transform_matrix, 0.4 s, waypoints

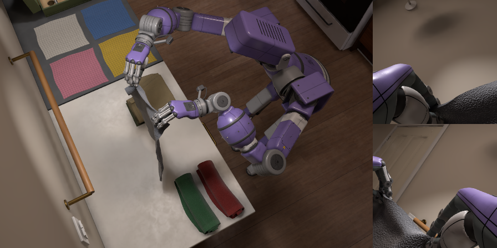R 654 -86 1297, 49 53 -70, 52 46 72, 0, tips 15 39 125, 20 55 126, 4 52 128, -13 47 122. L 651 81 1297, 88 -11 -46, -47 0 -88, 0, tips 14 -40 125, 22 -53 126, 4 -50 127, -13 -47 122. Base. Camera 814 625 2415, -20 -39 -90, -89 46 0
right matrix: -0.701 0.520 0.488 0.654 0.711 0.464 0.528 -0.086 0.048 0.717 -0.695 1.297; gripper: 0.000; thumb: 0.015 0.039 0.125; index: 0.020 0.055 0.126; middle: 0.004 0.052 0.128; ring: -0.013 0.047 0.122
left matrix: -0.095 -0.466 0.879 0.651 -0.994 0.000 -0.108 0.081 0.051 -0.885 -0.464 1.297; gripper: 0.000; thumb: 0.014 -0.040 0.125; index: 0.022 -0.053 0.126; middle: 0.004 -0.050 0.127; ring: -0.013 -0.047 0.122
base: 0.000 0.000 0.000

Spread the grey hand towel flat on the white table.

right matrix: -0.701 0.521 0.487 0.678 0.711 0.460 0.531 -0.082 0.053 0.718 -0.694 1.292; thumb: 0.021 0.080 0.100; index: 0.019 0.029 0.113; middle: 0.005 0.034 0.117; ring: -0.013 0.048 0.122
left matrix: -0.100 -0.470 0.877 0.680 -0.993 -0.003 -0.115 0.083 0.057 -0.883 -0.466 1.292; thumb: 0.021 -0.084 0.099; index: 0.018 -0.028 0.113; middle: 0.005 -0.035 0.117
